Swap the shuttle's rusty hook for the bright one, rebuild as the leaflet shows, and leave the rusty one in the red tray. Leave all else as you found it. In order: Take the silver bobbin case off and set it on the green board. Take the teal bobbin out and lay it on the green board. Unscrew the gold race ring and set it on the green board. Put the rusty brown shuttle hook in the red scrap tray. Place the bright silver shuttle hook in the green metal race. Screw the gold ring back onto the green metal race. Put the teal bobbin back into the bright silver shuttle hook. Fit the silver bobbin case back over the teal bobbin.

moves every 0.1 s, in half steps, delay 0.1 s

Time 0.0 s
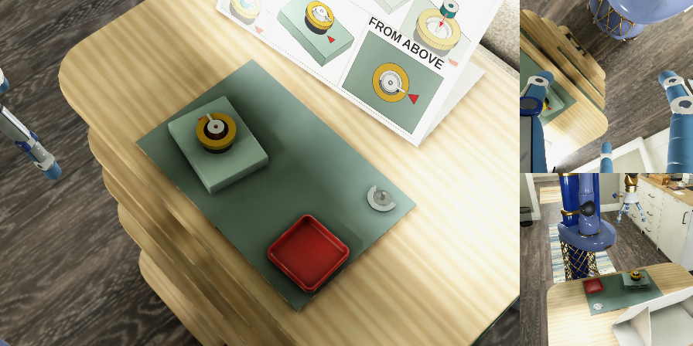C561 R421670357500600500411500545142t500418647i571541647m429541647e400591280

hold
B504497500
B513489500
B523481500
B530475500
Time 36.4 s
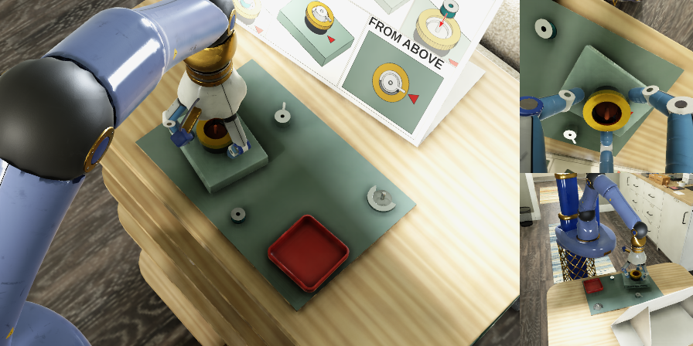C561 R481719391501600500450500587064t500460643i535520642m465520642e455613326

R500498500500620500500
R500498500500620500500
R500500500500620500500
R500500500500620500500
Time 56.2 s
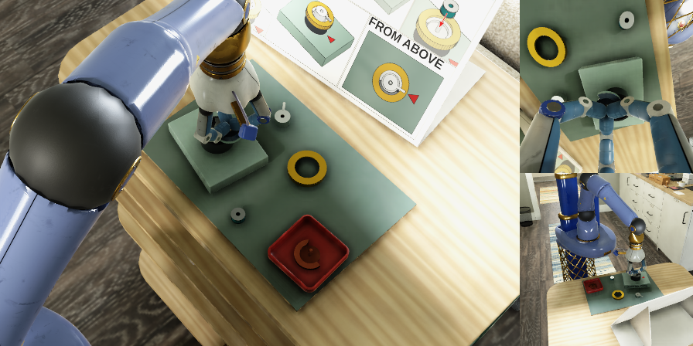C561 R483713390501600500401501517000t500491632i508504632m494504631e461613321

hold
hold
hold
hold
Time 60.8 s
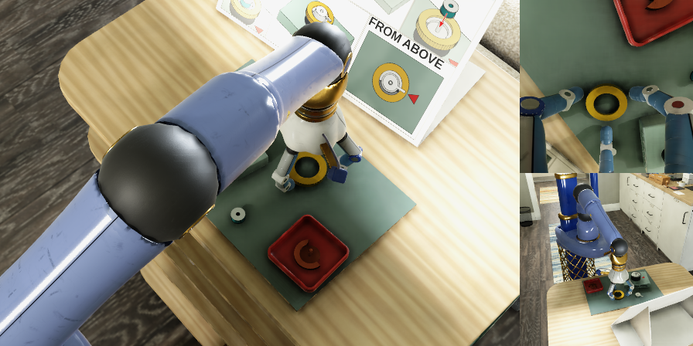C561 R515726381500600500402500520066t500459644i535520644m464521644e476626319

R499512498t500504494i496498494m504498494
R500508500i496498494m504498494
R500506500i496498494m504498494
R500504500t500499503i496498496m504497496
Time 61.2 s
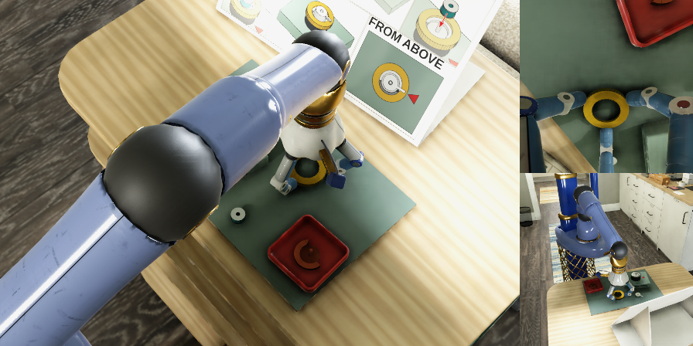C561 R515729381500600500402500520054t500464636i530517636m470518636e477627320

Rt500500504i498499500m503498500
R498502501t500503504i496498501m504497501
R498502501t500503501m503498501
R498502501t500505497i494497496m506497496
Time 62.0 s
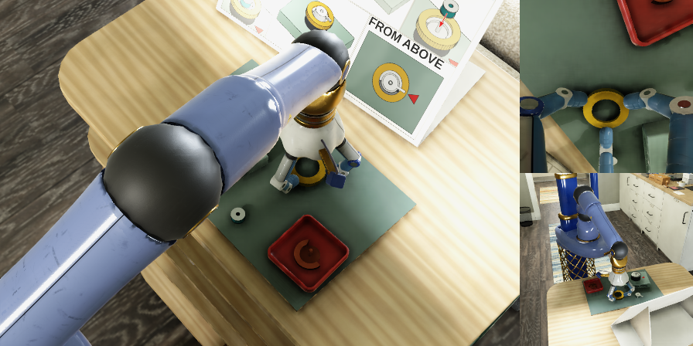C561 R514728381500600500402500520051t500465638i528516633m471516634e477627320

R500492500
R500490500t500506498i491496496m509495496
R500484500t500507498i490496496m510494495
R497478500500496500500
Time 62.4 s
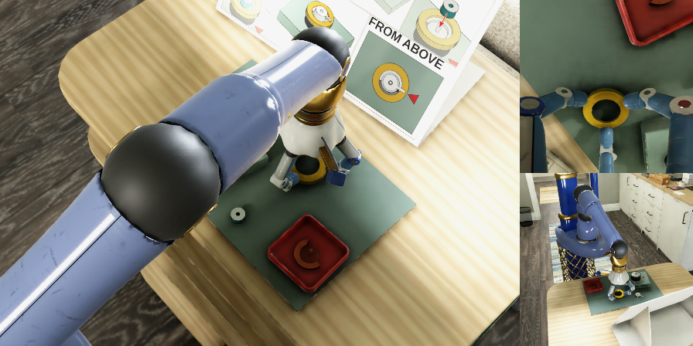C561 R514726381500600500402500520050t500465637i528516633m472516633e476626319

R483468505500474500500t500508497i489495495m512493494
R464460510500448500500t500509497i488495495m513493494
R439452519500426500500
R422450523500412500500
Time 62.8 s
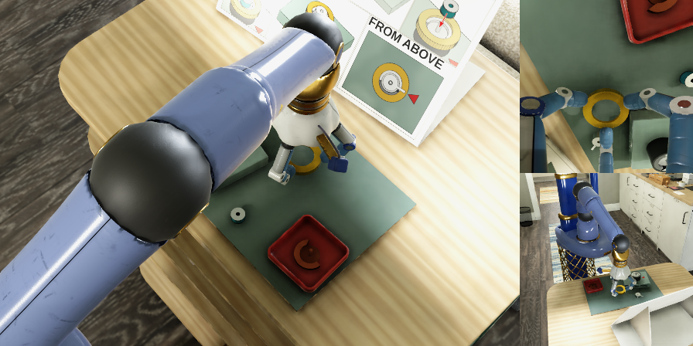C561 R511721382501600500400501501050t500466637i528516633m471516633e474623318

R410452528500404500500
R410458528498402501500i487494494m513492493
R416470526498404501500
R426484522500406503500
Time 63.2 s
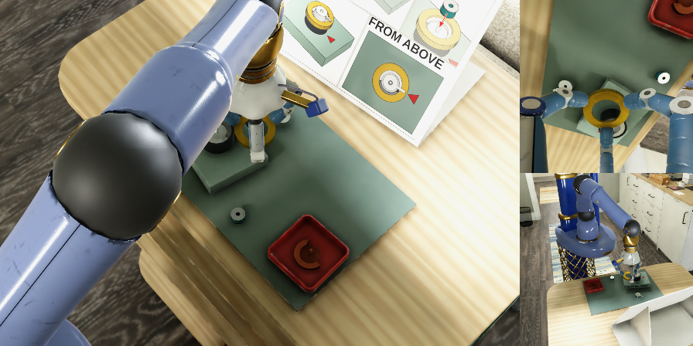C561 R493711388501600500421501438050t500466637i528516633m471517634e469617316

R448502516500418503500
R471516509498434501500
R490514504500462500500e516514500
R497506500501486502500
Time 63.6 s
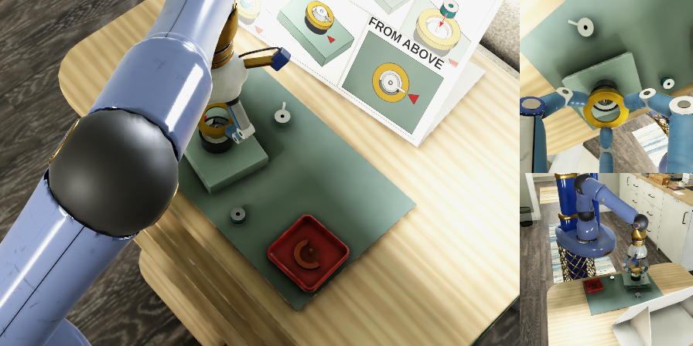C561 R482710391501600500470500405050t500466637i528516633m471516634e469617317

Ri487495494m514493493
hold
R500502500t500507498i488496495m513493494
R500518500t500506498i489497495m512494494
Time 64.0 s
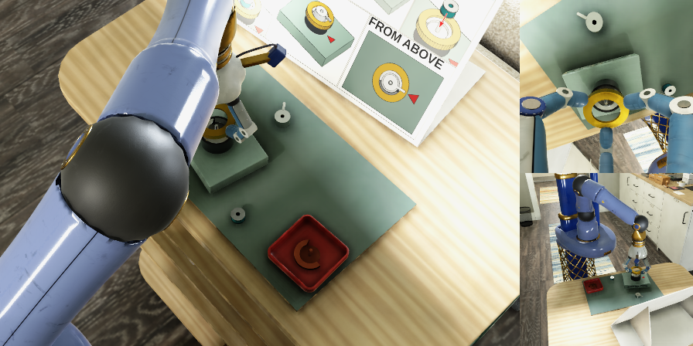C561 R481711391500600500476501403050t500466637i528516633m471516634e471618316

R499532498i490497496m511495495
R497530500t500505498i490498496m510495495
R500518500500502500500i491498496
R500510500500512500500t500504499
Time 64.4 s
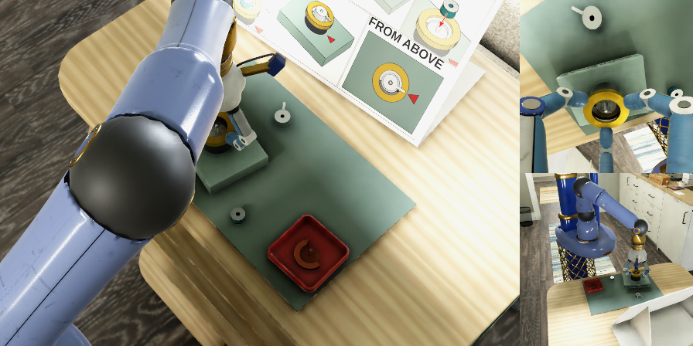C561 R481717391500600500476500403050t500466637i527516633m471517634e472620317

R502506499500526500500
R502506499500548500500i492498498m510496496
R498504501500572500500m509496496
R498504501500596500500i493497498
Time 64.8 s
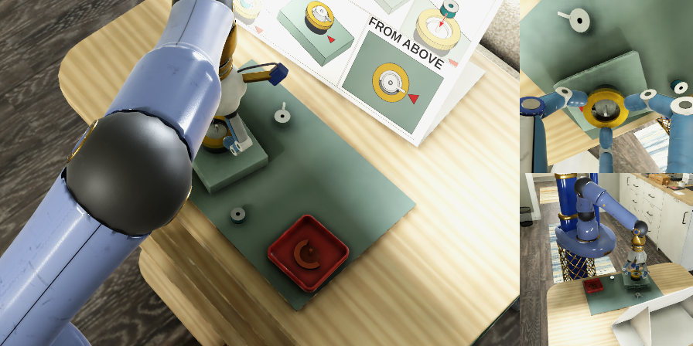C561 R481717391500600500458500409051t500465638i527517632m471516633e471620318

R500504500500612500500
R500504500502618499500
R500504500502620499500
R500502500500620500500
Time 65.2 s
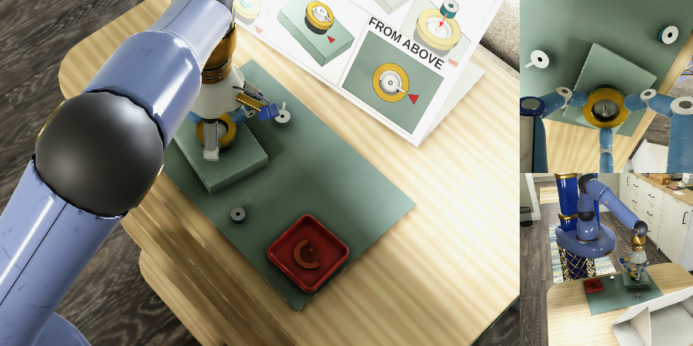C561 R481717391500600500407500463051t500465638i527517632m471516633e465616321

R500502500500620500500
R500502500500620500500
R500502500500620500500
R500502500500618500500i494498499m509497496
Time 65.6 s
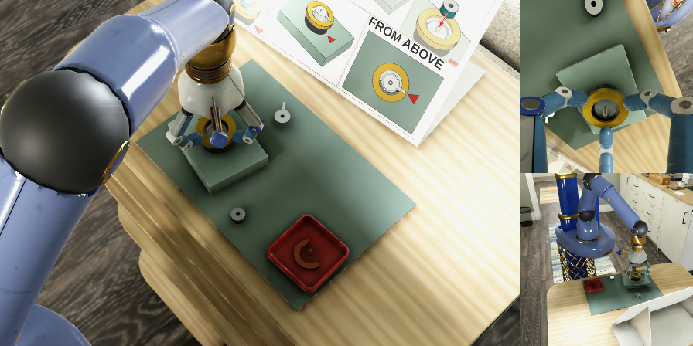C561 R481717391500600500417500556051t500465638i527517632m471516633e457613325

R500502500500620500500
R500502500500620500500
R500502500500620500500
R500502500500620500500
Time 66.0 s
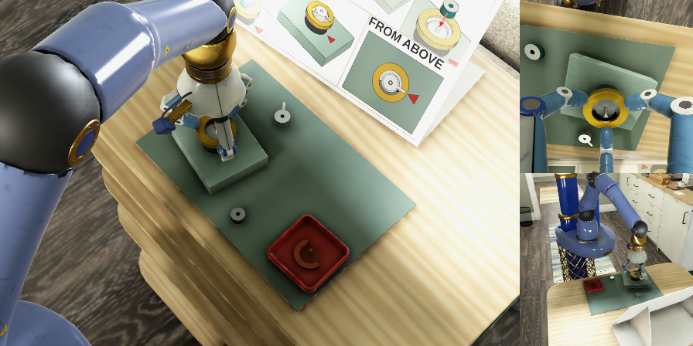C561 R481717391500600501477499597051t500465638i527517632m471517633e453612327

R500502500500620500500
R500502500500620500500
R500502500499620498500
R500502500498620501500
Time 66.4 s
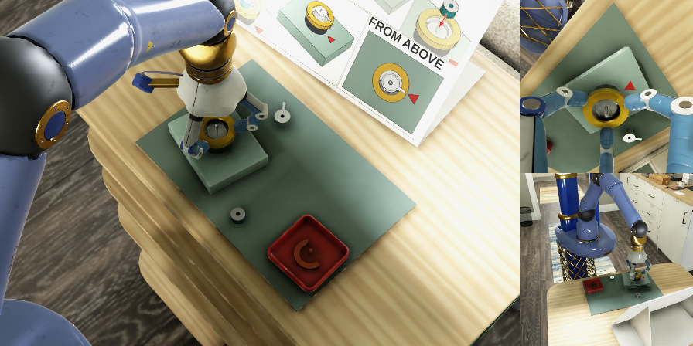C561 R481717391500600501568499574051t500466638i527517632m472517633e446611331

R500502500500620500500m510495496
R500502500500620500500
R500502500500620500500m509496496
R500502500498618501500
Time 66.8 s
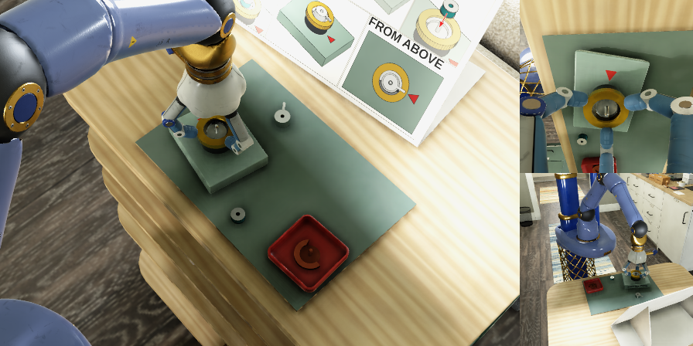C561 R481717391500600501600500506051t500466638i527517632m472517633e441612334

R500502500498618501500
R500502500500620500500
R499502498500620500500
R499502498498620501500
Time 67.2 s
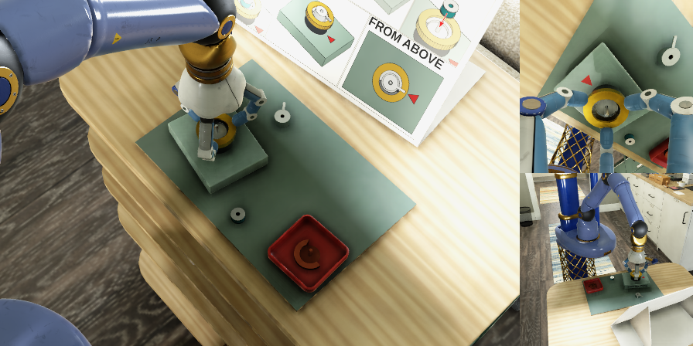C561 R481717391501600501562500421051t500466638i528517632m472517633e434613338

R500502500498618501500
R500502500500620500500e479510516
R500502500500614500500
R500502500500600500500
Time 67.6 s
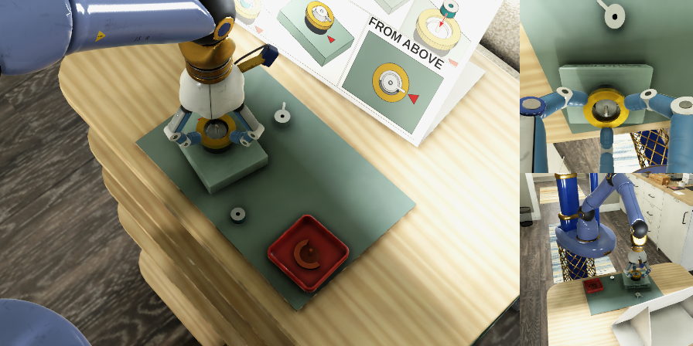C561 R481717391501600500480501402051t500466638i528517632m472517633e430615341

R500502500500576500500
R500502500500544500500
hold
hold
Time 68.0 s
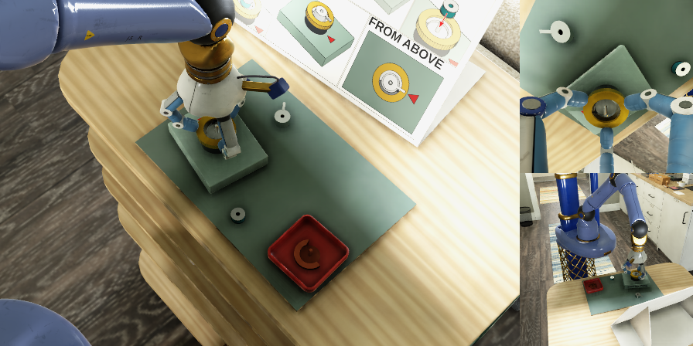C561 R481718391501600500439500420051t500466638i528517632m472517633e427616343

hold
R500502500501504502500t500503498i497499500m504498498
R500500500501510502500t500501500i499500500m501500500e491504505
R500500500500510500500t500499500i501500501m499501501
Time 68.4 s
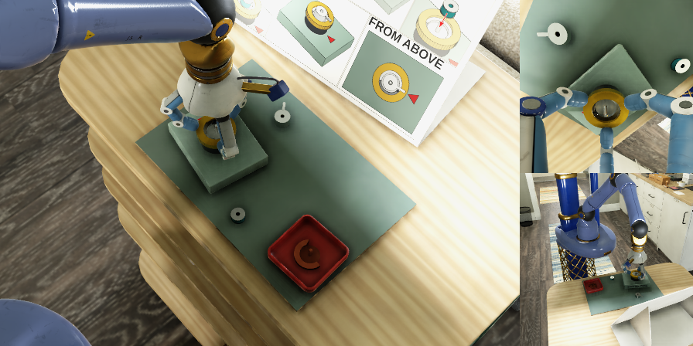C561 R481718391500600500437500423051t500466637i527517632m471517633e427616343

Rt500498503i502501503m498501503
R499498498500496500500t500498503i503502504m497501504e494500502
R500498500500486500500t500497504i503502505m497501504e497498500
R498498501500464500500t500494505i505503508m495502507
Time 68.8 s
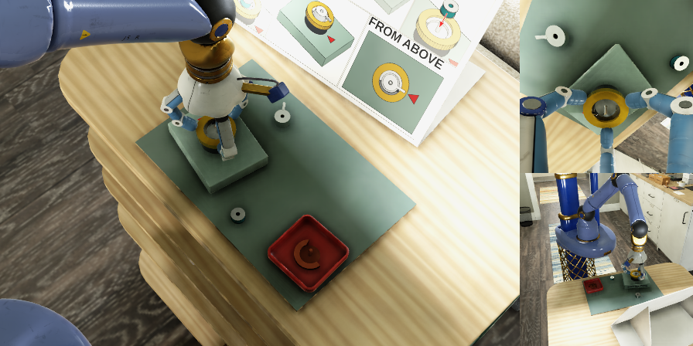C561 R481717391501600500436500423056t500463640i530518636m469519636e425617344

R500498500500440500500t500496503
R500500500501412502500t500496502i503501504
R502500499501390502500t500499499m500500501
R502502499500380500500t500501499
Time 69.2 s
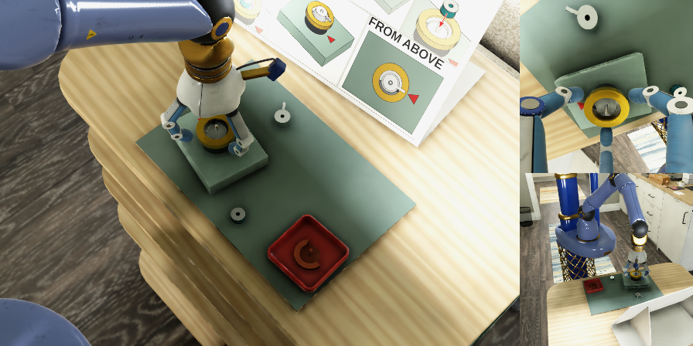C561 R481717391500600500482500402066t500458644i535521642m464521642e428616343

R500500500502380499500
R500500500500380500500t500501499
R502500499500380500500
R500502500500378500500
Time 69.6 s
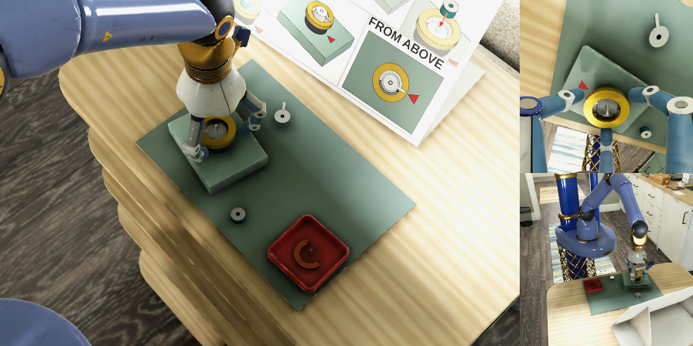C561 R481718391501600500573500431065t500459643i535520642m465520642e435613338

R500502500500380500500
R500502500500378500500
R500500500500378500500
R500500500498380501500
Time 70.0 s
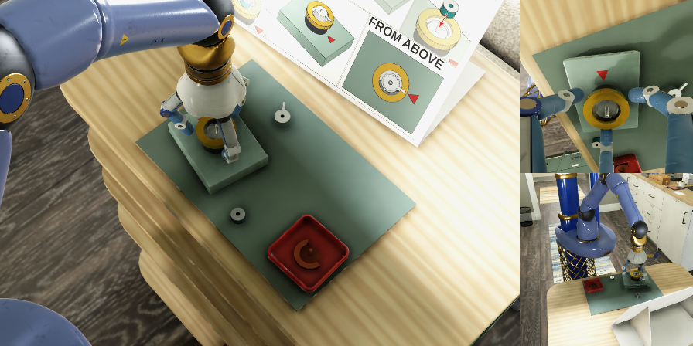C561 R481718391501600500600499502065t500459642i535520642m465520642e439612335

R500502500498380501500
R500502500500380500500
R500500500500378500500
R502500499500378500500
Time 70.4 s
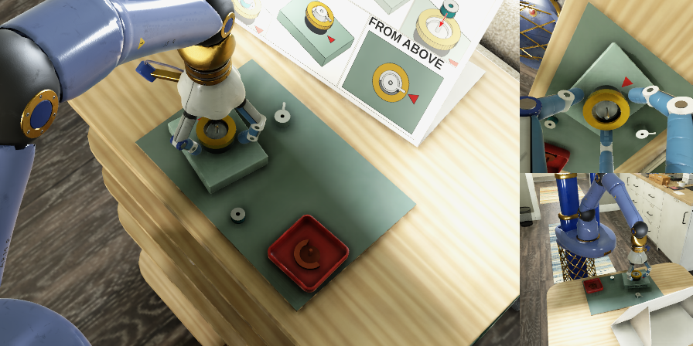C561 R481718391501600500553499585065t500459642i535520642m465520642e446612331

R500500500498378501500
R500500500498380501500
R500500500500378500500
R500500500500378500500
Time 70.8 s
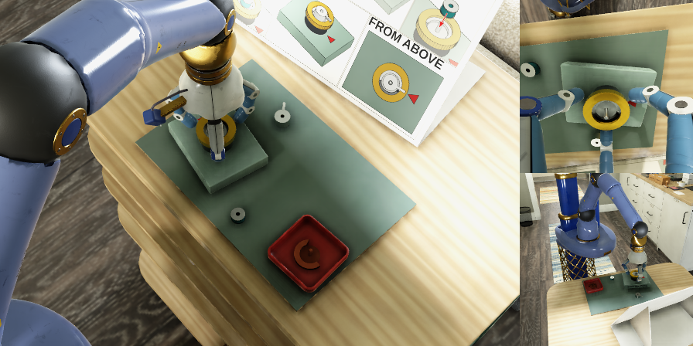C561 R481718391501600500478500598065t500459642i535520642m465520642e451612329

R500500500500380500500
R500500500500380500500
R500500500500380500500
R500500500500380500500
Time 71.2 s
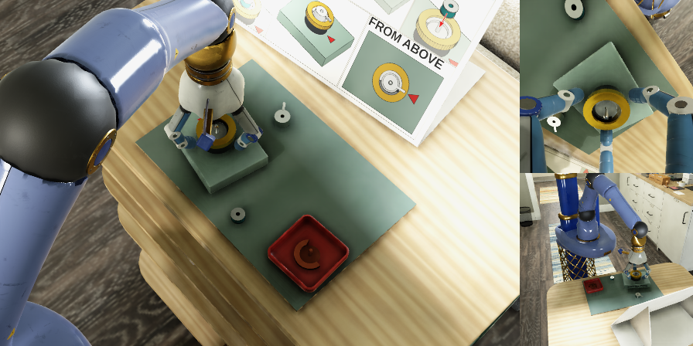C561 R481718391501600501411500545065t500459642i535520642m465520642e457613326

R500500500500378500500
R500500500500378500500
R499502498500380500500
R500500500500380500500e538520480
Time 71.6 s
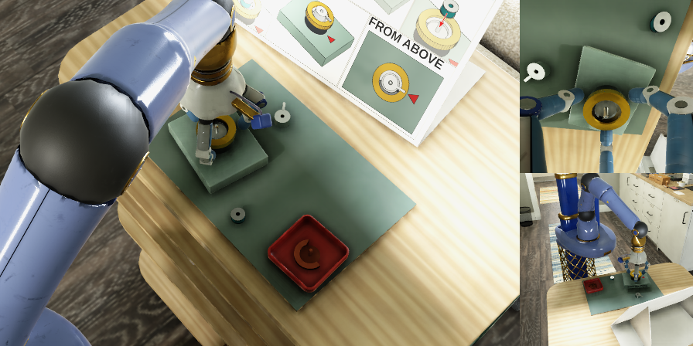C561 R481718391500600501414501449065t500459642i535520642m465520642e464616322

R502500499500382500500
R502500499500402500500
R500500500500424500500
R498500501500458500500
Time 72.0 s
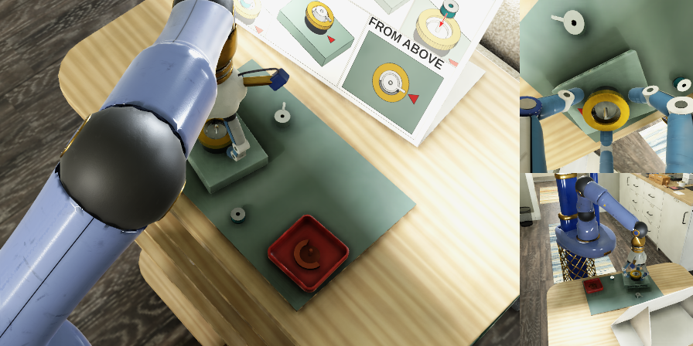C561 R481719391500600500464500407065t500459642i535520642m465520642e470619319

hold
R499500498500498500500
hold
hold
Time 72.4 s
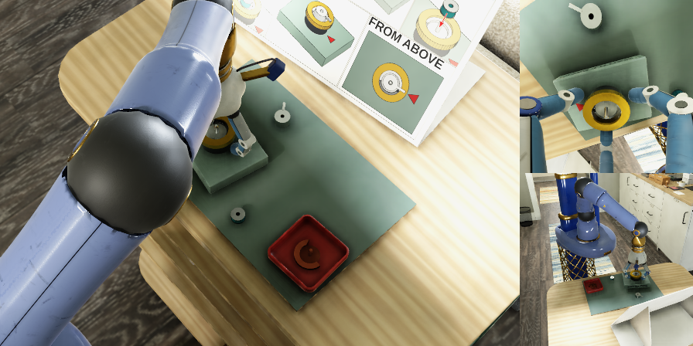C561 R481719391500600500476500403065t500459642i535520642m465520642e471620318

R500500500500506500500t500503498i498498497m503498497
R501500502500510500500t500506493i496497494m505497494
R501498502500514500500
R500498500500516500500i496498494m504498494
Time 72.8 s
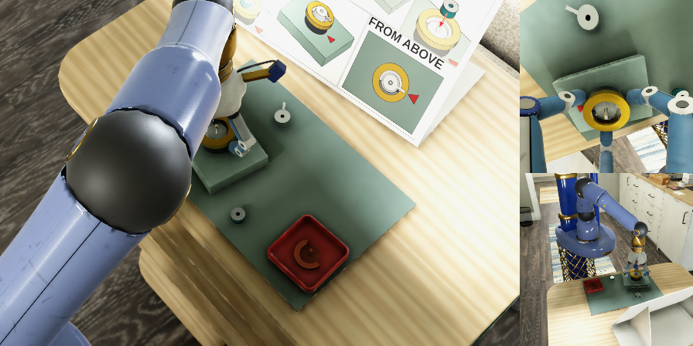C561 R481719391500600500472500404057t500464638i532518639m468518639e471620319

R500498500500524500500t500501499i496498495m499500501
R500500500500540500500t500499504i498499500m502499500
R500500500500574500500t500501504i495498500m505496499
R497500500500604500500t500505502i492496499m511494496
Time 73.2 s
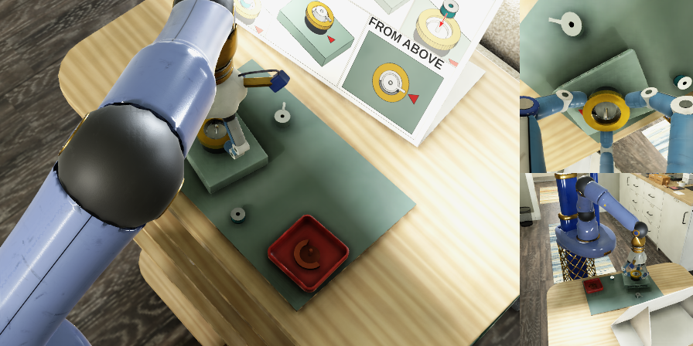C561 R481719391500600500449500414056t500464638i530517635m468519638e470619319

R500500500500616500500t500506500i490495498m511493496
R501500502500620500500
R501498502500622500500i490496497
R500500500500622500500t500505498
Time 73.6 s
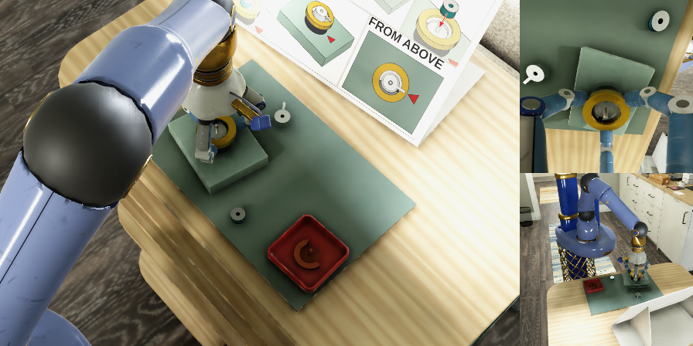C561 R481719391500600500400500493053t500465640i530516636m470517637e462615323

R500500500500620500500
R501500502500620500500m509495496
R503500500500622500500
R503500500500620500500
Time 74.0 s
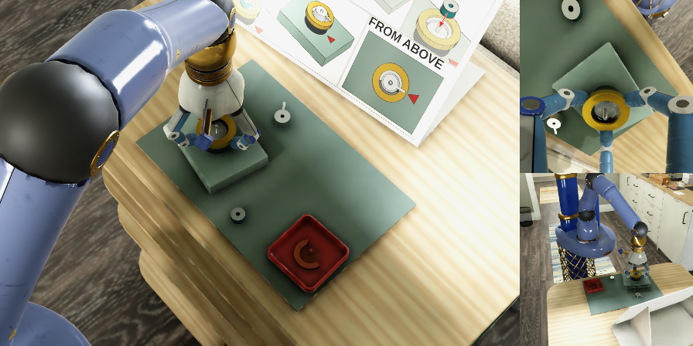C561 R481719391500600500431500573053t500465640i530516636m470517637e456613326

R502500499500620500500
R502500499500622500500
R502500499500620500500
R502498499500620500500
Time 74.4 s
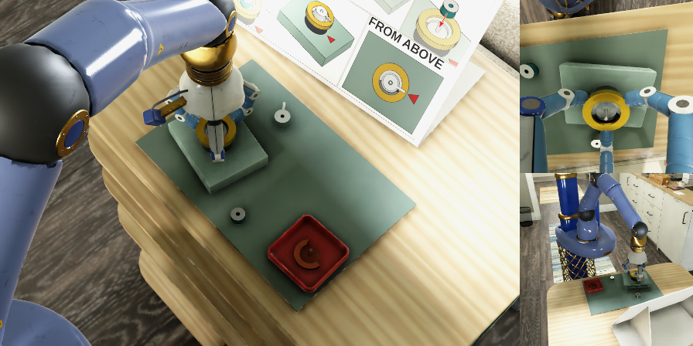C561 R481719391500600500501500600052t500466640i530516636m470517637e451612329

R502498499500622500500
R502500499500624500500
R502500499499622498500
R502500499499620498500
